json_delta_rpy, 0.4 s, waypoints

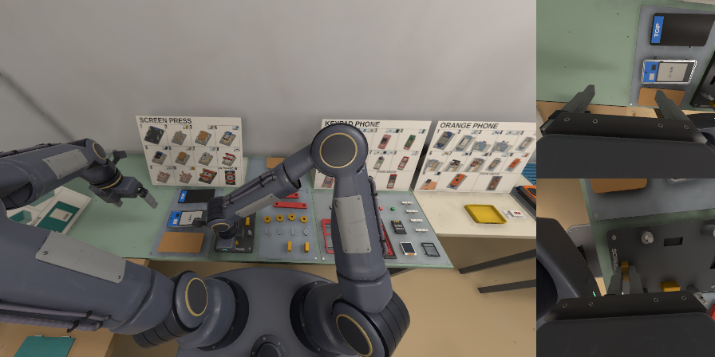R 255 134 28, 0 1 -100, 100 0 0, 11. L 335 456 143, 0 0 -100, 0 -100 0, 110. Base. Camera 47 5 665, 62 2 -79, 3 -100 0

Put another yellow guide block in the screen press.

{"right": {"position": {"x": -0.1, "y": -0.2, "z": -0.6}, "grip": 0.19}, "left": {"position": {"x": -0.1, "y": 0.0, "z": -0.2}, "rotation": {"roll": 0.1, "pitch": -0.1, "yaw": 0.0}}, "base": {"forward": 0.2, "left": -0.1, "turn_left": 0.0}}
